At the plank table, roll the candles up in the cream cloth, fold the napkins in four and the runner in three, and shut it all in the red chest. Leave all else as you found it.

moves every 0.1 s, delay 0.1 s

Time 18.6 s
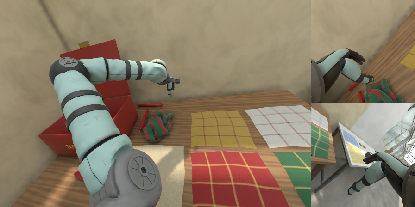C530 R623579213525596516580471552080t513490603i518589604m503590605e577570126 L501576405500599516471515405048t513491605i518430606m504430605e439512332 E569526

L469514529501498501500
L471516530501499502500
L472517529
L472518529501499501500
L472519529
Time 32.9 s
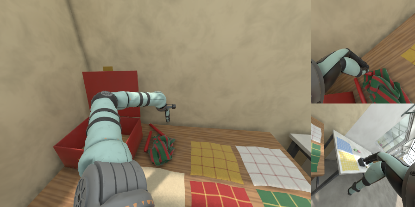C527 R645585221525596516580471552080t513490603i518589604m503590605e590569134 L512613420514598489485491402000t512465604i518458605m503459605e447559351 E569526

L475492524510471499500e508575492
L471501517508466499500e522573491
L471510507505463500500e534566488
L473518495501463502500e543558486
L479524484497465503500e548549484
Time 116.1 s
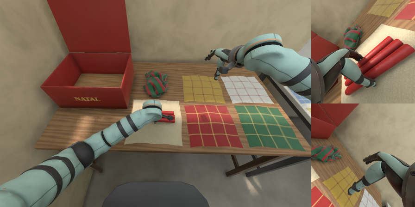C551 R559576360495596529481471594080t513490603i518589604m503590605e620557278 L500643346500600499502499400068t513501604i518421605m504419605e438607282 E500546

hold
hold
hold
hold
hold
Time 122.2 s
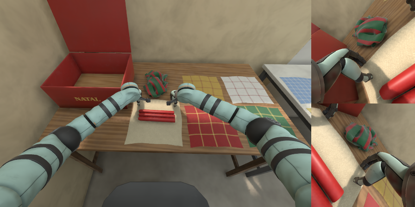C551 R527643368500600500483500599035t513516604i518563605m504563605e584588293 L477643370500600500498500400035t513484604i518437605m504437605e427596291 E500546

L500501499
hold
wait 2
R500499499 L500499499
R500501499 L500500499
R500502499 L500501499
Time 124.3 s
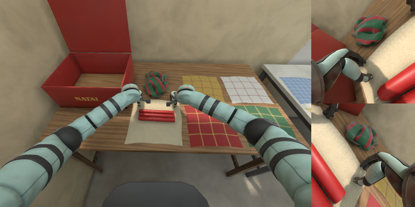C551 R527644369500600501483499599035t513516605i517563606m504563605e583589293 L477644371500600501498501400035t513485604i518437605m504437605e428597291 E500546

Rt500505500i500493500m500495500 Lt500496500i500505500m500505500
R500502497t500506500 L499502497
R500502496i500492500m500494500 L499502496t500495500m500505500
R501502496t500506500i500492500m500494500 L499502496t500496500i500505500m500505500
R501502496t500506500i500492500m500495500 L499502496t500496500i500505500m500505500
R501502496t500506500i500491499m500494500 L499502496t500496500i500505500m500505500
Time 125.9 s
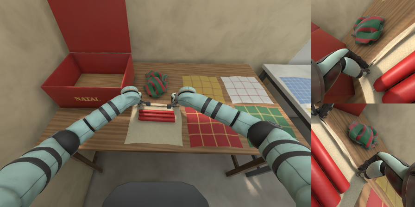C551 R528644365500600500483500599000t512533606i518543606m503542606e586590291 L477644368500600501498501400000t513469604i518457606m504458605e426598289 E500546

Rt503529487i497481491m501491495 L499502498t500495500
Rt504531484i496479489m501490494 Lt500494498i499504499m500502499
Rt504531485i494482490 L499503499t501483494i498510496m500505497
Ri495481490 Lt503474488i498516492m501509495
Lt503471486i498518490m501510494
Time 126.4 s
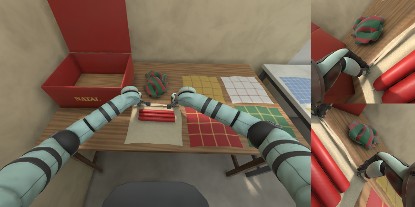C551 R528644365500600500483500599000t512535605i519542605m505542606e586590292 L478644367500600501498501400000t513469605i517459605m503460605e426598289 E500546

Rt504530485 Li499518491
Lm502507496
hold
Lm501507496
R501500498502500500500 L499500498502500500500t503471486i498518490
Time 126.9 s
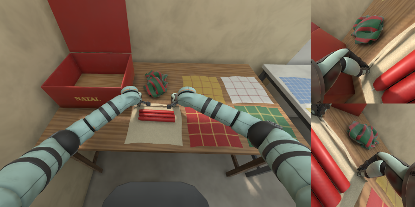C551 R528644365500600500483500599000t512535605i519542605m505542606e586590292 L477644368500600501498501400000t513468605i518460605m503464604e426598289 E500546

R501497497504500501500 L499497496504500500500
R500493496505500501500 L499494495505500500500
R500490495506500501500 L499491494506500500500
R500489494506500501500 L499490493506500500500
R500489494506500501500 L500489493506500500500
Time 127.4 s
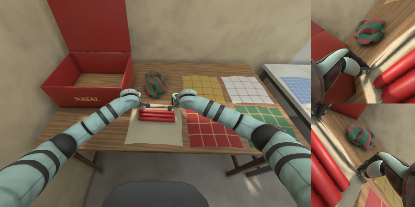C551 R528641363499600508483492598000t512535605i519542605m505542606e590591288 L477642365500600509498509400000t513467605i518459605m504464604e422601285 E500546

R500492495505500501500 L500491495504500500500
R500495497503500500500 L499495497503500500500
R500496498 L499497498
hold
R500499499
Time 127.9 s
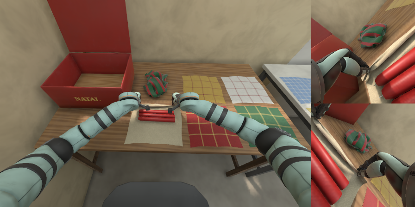C551 R528638362498599514483485597000t512535605i519542605m505542606e591592286 L477639364501599515498515401000t513467605i518459605m504464604e421602283 E500546

hold
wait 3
R500497496503500501500 L500497497503500500500
R500496493506501501500 L500496494505500500500
R500495490507502501500 L500495490507500500500
R499493489508502502500 L500494489509500500500
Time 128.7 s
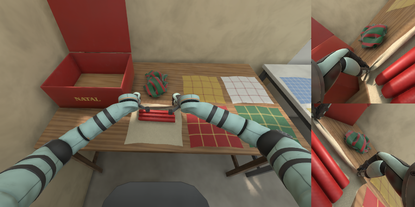C551 R528638360497598520484480597000t512535605i519542605m505542606e593595283 L477638362501598520498520402000t513467605i518459605m504464604e419604280 E500546

R499494489509502502500 L500494489509501500500
R500495489509502501500 L500495490509501500500
R499497488509502501500 L499497489509500500500
R499498488509502501500 L499498488508500500500
R500500488509502501500e502509487 L500500489508500500500e495505490
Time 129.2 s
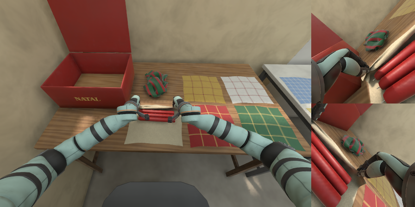C551 R527635355496593536489464592000t512535605i519542605m505542606e595601275 L477636357501593537497537407000t513467605i518459605m504463604e415608273 E500546

R500501488509502501500 L500501489508499500500e495504490
R500502488508502501500 L499502489508500500500
R500502488508502501500 L499501489508500500500
R499501491506502500500 L499501491506500500500
R499500494504501500500 L500500494504500500500
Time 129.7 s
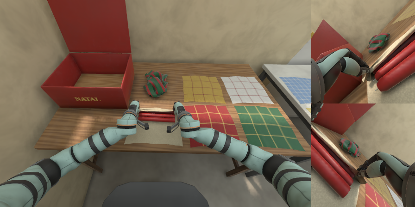C551 R527637349496586550493450586000t512535605i519542605m505542606e595606268 L477637352501587550497550413000t513467605i518459605m504463604e413611268 E500546

R500500496 L500500497502500500500
hold
hold
hold
R500498498499500500500 L499498497499500500500
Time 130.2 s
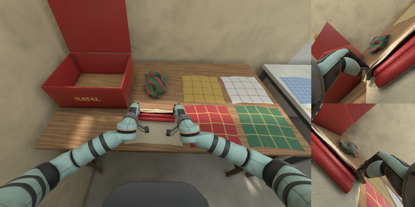C551 R527637348496585552493448585000t512535605i519542605m505542606e595607267 L477637351501585552497552415000t513467605i518459605m504463604e413611267 E500546

R500499496498500500500 L499499496498500500500
R500499495497500500500 L499499495497500500500
R501499495496500500500 L500499494496500500500
R501499495495500499500 L500499494495500500500
R500499495496500499500 L499499494496500500500
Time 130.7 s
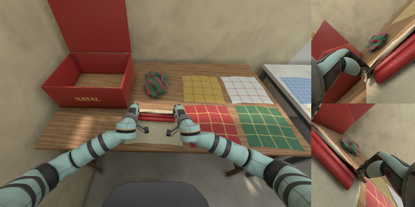C551 R527637346496589546493454588000t512535605i519542605m505542606e595607267 L476637349501589546497546411000t513467605i518459605m504463604e413611266 E500546

R500499496497500500500 L499499495497500500500
R500499496 L499499496
hold
hold
hold
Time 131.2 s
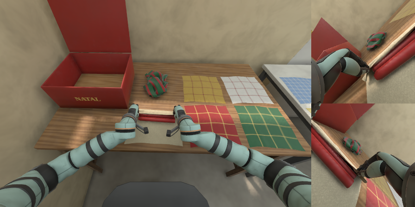C551 R527637345496590544493456590000t512535605i519542605m505542606e595607267 L476637347501590544497544410000t513467605i518459605m504463604e412611266 E500546

R501498499498501500500t504526487i497483491m499492495 L500498499499500500500t503475488i498516492m500505497
R501497498497501499500t502511495i498496497m499502498 L500497498497500500500t501490495i500502498m499494500
R500497497497500499500t501492499i500511501m499514501 L500497498496500500500t500507499i500487500m499485501
R500497497496500500500t501484500i500515501m500517501 L500497498496499500500t499513499i500483500m499483501
R500496498495500500500t502482500i500518500m501514500 L500497497496499500500t499517501i499484500m499487501
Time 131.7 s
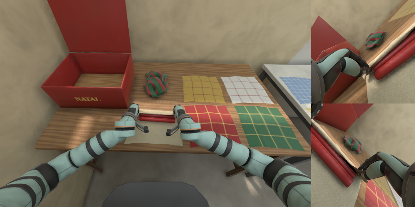C551 R528637344497592539493461592008t512531604i518550606m503552606e595607267 L476637347501592539498539408006t513470604i518451605m504452605e413611266 E500546

R500496498496500499500t500488500i499510499 L500497497496500500500t499511501i500490500m500489500
R500497498497500499500t500496500 L500497498497500500500t500504500
R500497498498500500500i500499500 L500497499498500500500i500499500m500496500
R500495497497500500500i500499500e501497505 L500494498497500500500
R499491496496500500500m500499500e501496506 L500491496496500500500
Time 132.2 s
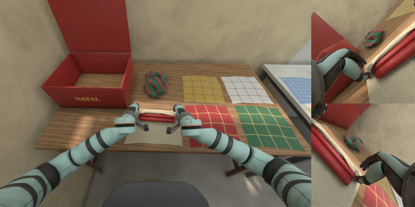C551 R528636343498594533493467594027t513519605i518559605m504560605e595606269 L476636346501594533498533406026t513480604i518441605m504441605e414611267 E500546

R500488495495500499500 L500488495495500500500
R500487495494500499500 L500486494495500500500e501497506
R499489495496500500500 L500489495496500500500
R500492496497500500500 L500492497497500500500
R500495498 L500495498
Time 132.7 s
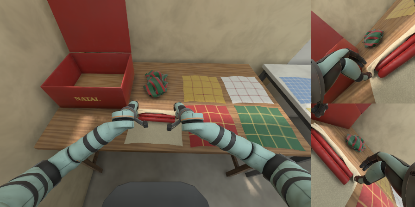C551 R528630341498597525493475597026t513520605i518559605m504559605e595605271 L476630343501597525498525403026t513480604i518441605m503441605e415611269 E500546

hold
hold
R499498504498499500500t500504500i500498500m500498500 L500499503497500500500t500498500i500502500m500502500
R499498508495498499500t500504499i500499500m499500500 L501498508494500500500t500496500i500504500m500504500
R499498512493497499500t501512497i500493498m500497499 L502497512492500500500i500504500
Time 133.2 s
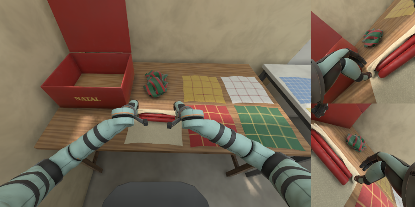C551 R527630343499598520491480597023t513522605i517558605m504558605e594603273 L476630345501598520498521402023t513479604i518442605m503443605e416610271 E500546

R498497515492497499500t500502500i500497500m500497500 L503498514491500500500i500501500m500501500
R498497515491497499500t501507498i500495499 L502498515491500500500t501490498i500506499m500503499
R498498515491496499500t499497501i500502501m500500501 L502497515491500501500t500501500i500501500m500501500
R498498517491496499500t500502500i500499500m500499500 L503498517491500500500t500493498i500506498m500503499
R498499519491496499500t501509498i500494499m500497499 L503501519491500500500t499504502i500499501m500500501
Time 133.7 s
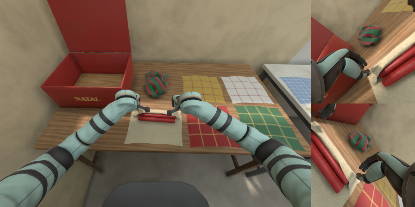C551 R526630351500600503484497599015t513527604i518554605m504555605e590597283 L478630354500600502498502400014t513473603i518447605m504446605e423605281 E500546

R497502523492496499500t500500501i500499500m500499500 L503502522492500500500t500497500i500502500m500501500
R497504524493496499500t499495501i500502501 L503503523493500500500t501493498i500504499m500502499
R498503519495497499500 L503503518495500500500t500502500i500498500m500499500
R498501512497498499500 L502501512497500500500
R499499505t500498500 L501499505t499507502
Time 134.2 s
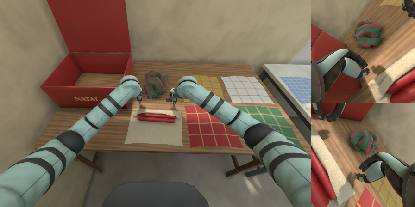C551 R525633361502600490478510597016t512525604i518554605m504554605e583591291 L480633364500599489498489401013t513472603i518447605m503446605e430598289 E500546

hold
hold
R500499499
R500499499 L500499499
R499499495499501500500 L501499496499500500500
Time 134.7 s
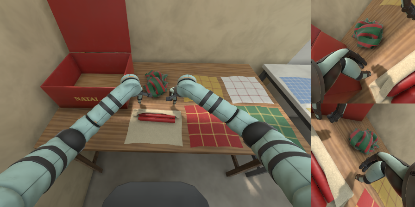C551 R525633362503600491478510597017t512524604i518554606m504554605e582591291 L480633364500599490498490401018t512476605i518446605m503446605e431598290 E500546

R499499491498502500500 L502499491498500500500
R498499488498503500500 L502499488498500500500
R498499486497503500500e501500499 L503499486498500500500
R498500485497503499500e501500499 L503500485497500500500
R497500485497503499500 L504500485497500500500
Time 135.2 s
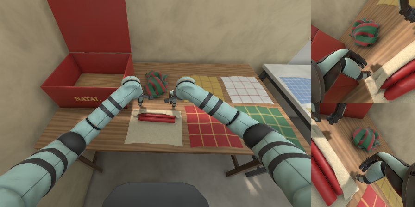C551 R524633356502599486483514598017t512524604i518554606m504554605e583592290 L481633358500599485498485401018t512476605i518446605m503446605e431601287 E500546

R497500485497502500500 L504500486497500500500e499502498
R498500485497502500500 L504500486497500500500
R498502486497503499500 L503501486
R498504487497502499500 L502503487498501500500
R498504490 L501504491
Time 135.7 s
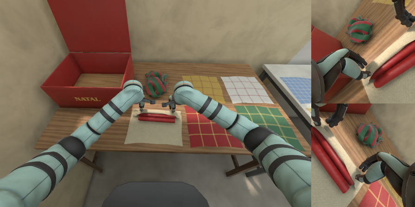C551 R523635348503598481488520597017t512524604i518554606m504554605e584595288 L483635351500598481497481402018t512476605i518446605m503446605e430603285 E500546

R499504495 L500504495
R500502498 L500502498
L500500499
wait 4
R500499499 L500499499
hold
R500500499
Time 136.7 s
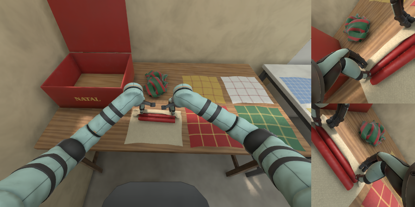C551 R523637347503598480488520597017t512524604i518554606m504554605e584595287 L483636350499598481497481402018t512476605i518446605m503446605e430604284 E500546

L500499499
hold
R500499498 L500499498
hold
R500499499
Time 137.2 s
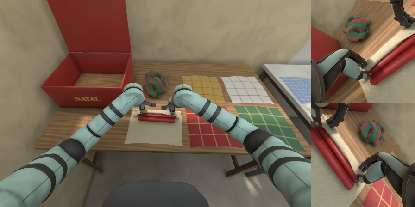C551 R523637347503598480488520597017t512524604i518554606m504554605e584596287 L483637349499598481497481402018t512476605i518446605m503446605e430604284 E500546

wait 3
R499499499
L500499499
R500500498
L500500499
R500500499
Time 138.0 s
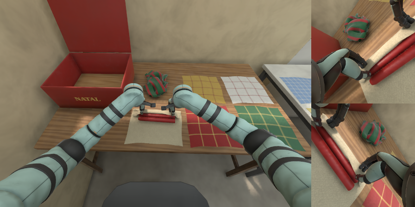C551 R523638347502598480488520597017t512524604i518554605m504554605e584596287 L483637350500598481497481402018t512476605i518446605m503446605e430604284 E500546

L499499499
R500500499 L499499499
R500500498500501500500
L500499499
R500500499500500500500i501502500
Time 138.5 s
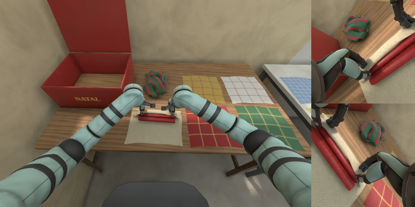C551 R523638347502598480488520597017t512524604i517553605m504554605e584596287 L483637350500598481497481402018t512476605i518446605m503446605e430604284 E500546

L500499499
hold
hold
R500499497 L500499497
R500500494i500503501 L500500494
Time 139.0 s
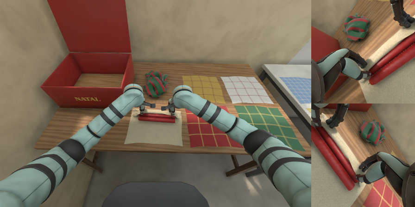C551 R523638347502598480488520597017t512524604i518554605m504554605e584596287 L483638349500598481497481402018t512476605i518446605m503446605e430605283 E500546

R500500493 L499500493i500500501
R500500493m500501501 L499500494
R500500494 L500499495
R500500495 L500499495
R500499494 L500499494
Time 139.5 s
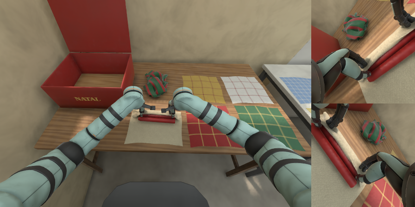C551 R522638344502598480488520597017t512524604i518555605m504554605e585597286 L483638347500598481497481402018t512476605i518446606m503446605e429606282 E500546

R500499494i499501500 L500498493
R500499494 L500498493i500500499
R500498494m500500499 L500498494
R500498496i500499500
hold
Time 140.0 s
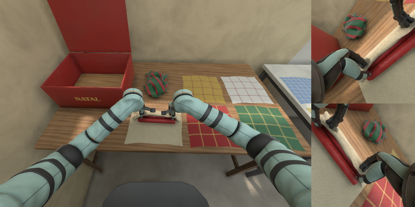C551 R522638341502598480488520597018t512524604i517556605m504555605e586598284 L483638344500598481497481402018t512476605i518446605m503445605e429607280 E500546

hold
R500498496i501499499 L499499496
R500499493 L499499494
R500499493i500499500 L500499493m500500501
R500498493 L500498493
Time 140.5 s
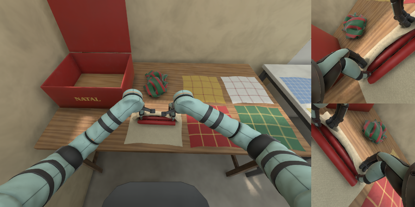C551 R522638339502598480488520597017t512524604i518555605m504555605e586598283 L483638342499598481497481402018t512476605i518446605m503445605e428608279 E500546

R499498493 L500498493
R499498493 L500498493
R500499493 L500498493
R500499493 L500499493
R500498493 L499499493
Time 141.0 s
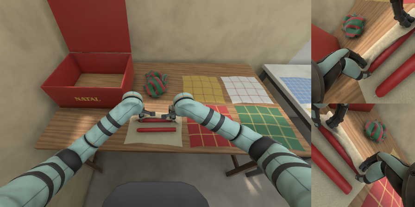C551 R522638336502598480488520597017t512524604i518554605m504555605e587599282 L483638339500598481497481402018t512476605i518446605m503446606e428610276 E500546

R500498493 L499498493
R499499493 L500498494
R499500493 L500499493m500500499
R500500493 L500500493
R500500493 L500500493
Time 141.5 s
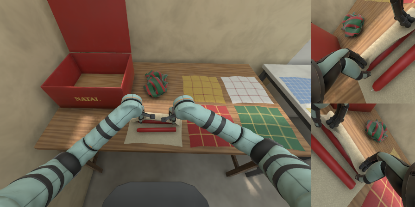C551 R522638333502598480488520597017t512524604i517553605m504555605e588600281 L483638336500598481497481402017t512476605i518446605m504446605e427611274 E500546

R500500494i501502500 L500500493
R500500494 L500499494
R500500493 L499499494m500499501
R500499493i500503501m500500501 L500500493
R500499494 L500500493i500500501
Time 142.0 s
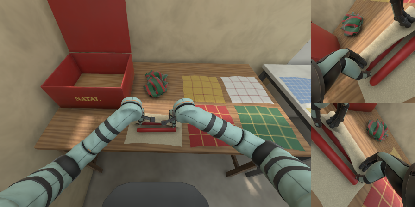C551 R522638330502598480488520597017t512524604i518554605m504554605e589601279 L483638332500598481497481402017t512476605i518446605m504446605e427612272 E500546

R500499494 L499500493m500498501
R500499493 L499500493
R500498493i500499500 L500500493i500498501
R500498494 L500500493i500497501
R499498494 L499499493
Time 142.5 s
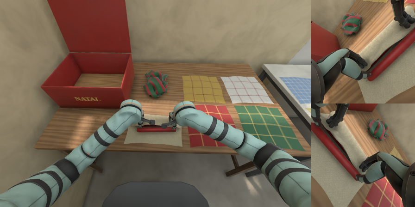C551 R522638326502598480488520597018t512524604i518556606m504554606e590602278 L483638329500598481497481402017t512476605i517447605m504445605e427614270 E500546

Li501497500
L500500498
Lm500501500
Li500497500
R500498499t500502501i500497500m500498500 Lt500497500i500501500m500503500
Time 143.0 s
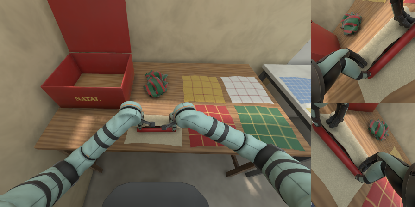C551 R522638325502598480488520597018t512524604i518555606m504554606e590602278 L483638328499598481497481402018t512476605i518446605m504446605e427614269 E500546

R500496499t500503499i500497499m500498499 L500498499t501495499i500502500m500501500
R500495499t501509498i499493498m500496499 L500496499t500498500i500501501m500502500
R500495501502500500500t500501500i500499500m500499500 L500495500501499500500t500496499i500501500
R500495504505500500500 L500495501503499500500t500501500
R499497505506501501500 L501496501506499500500
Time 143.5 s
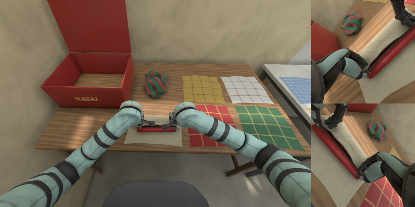C551 R522636326502599484488516598010t513528604i518551605m504552605e590602278 L483636328500598482498482402012t513472604i518448605m504448605e427614269 E500546

R499498505507501501500 L501498502508498500500
R500499505507501500500 L501499503508498500500
R500499505506501501500 L501500503507499500500
R499499505506500501500 L501500503507499500500e494498502
R499499505506500500500 L501501502506498500500
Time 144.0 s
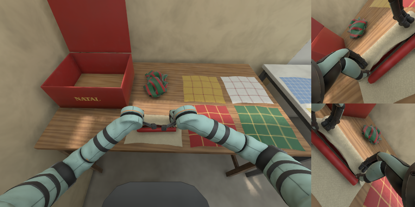C551 R522636330500600496490504599012t513527605i518552605m504552605e591603276 L483636331500600497501497400013t513474604i518448605m504448605e424614269 E500546

R500502504504501500500 L500502501
R500504502503501500500 L500504500501500500500
R500504500 L500503499
R500502499 L500501499
R500500500
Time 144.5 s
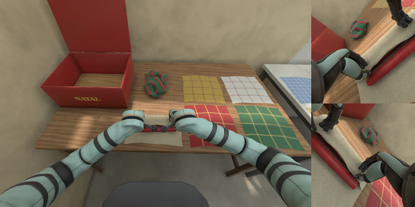C551 R522638332501600500491500600012t513527605i518552605m504552605e591603275 L484638331500600499502499400013t513474604i518448605m504448605e423614268 E500546

hold
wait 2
R500499499 L500499499
R500500499 L500500499
hold
R499500499 L500500499
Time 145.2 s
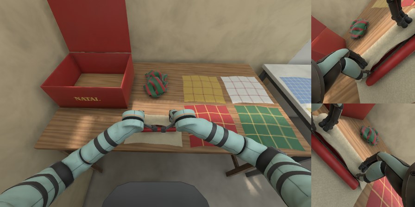C551 R522639332501600500491500600012t513527605i518552605m504552605e591603275 L484639331500600499502499400013t513474604i518448605m504448605e423614268 E500546

R499500499 L500501499
R500500499 Lm500499500
R500500499
R500500499i500501500
hold
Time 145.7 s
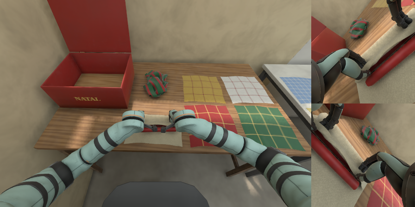C551 R522639332501600500491500600012t513527605i518552605m504552605e591604275 L484639331500600500502500400013t513474604i518448605m504448605e423614268 E500546

Lt500496499i500502499m500501500
Lt501492498i499505499m500503499
Ri499500500
hold
Ri500499500 Lt500498500i500501500
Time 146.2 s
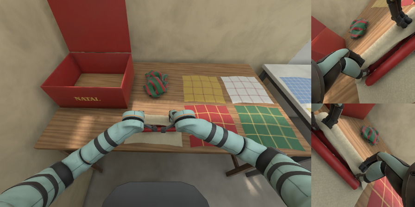C551 R522639332501600500491500600013t512527605i517553605m504552605e591604275 L484639331500600499502499400004t514468603i517451604m504450604e423614268 E500546

Lt499505502i501497501m500499501
hold
Li500498501
Lt500501500m500501500
Li500501500
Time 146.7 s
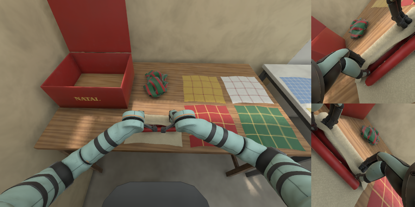C551 R522639332501600500491500600013t512527605i518552605m504552605e591603275 L484639331500600499502499400010t513472605i518449606m504449605e423614268 E500546

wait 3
Rt500502500i500498500m500498500
R500498499t500505500i500495500m500495500 L500498499t501494499i500504499m500502500
Ri500495500 L500497500t501493498m500503499
R500498499t500505500i500494500m500494500
R500498499t500506500i500493500m500494500 L499498499i499503499
